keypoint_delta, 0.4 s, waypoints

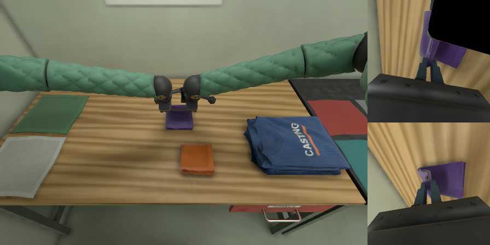R 27 598 634, -7 89 45, -2 45 -89, 11. L -74 600 633, 6 89 45, 2 45 -89, 11. Base. Head 0 48. Camera 1497, 0 75 66, 100 0 0

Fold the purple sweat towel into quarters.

R501542443500475530500478546 L501541444500478544500474530
